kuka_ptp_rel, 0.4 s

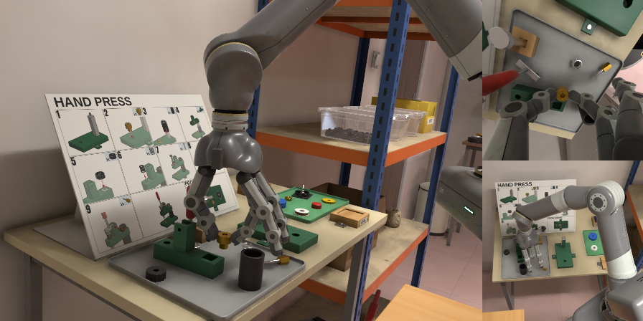R joints 18 37 38 106 -42 57 -152, 568 107 66, -4 1 -100, -98 19 5, 21, tips 0 -23 175, 30 98 175, 0 21 177, -30 97 175. Torso joints 705. Camera 508 816 343, 6 -98 -21, -99 -8 9

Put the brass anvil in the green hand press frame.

PTP_REL {A1 1.45, A2 -6.26, A3 -0.13, A4 0.67, A5 5.34, A6 3.52, A7 8.94}
GRIP(5.9)
SET_index({index_x 0.0, index_y -1.9, index_z 0.6})
SET_ring({ring_x 0.0, ring_y -1.1, ring_z 0.9})
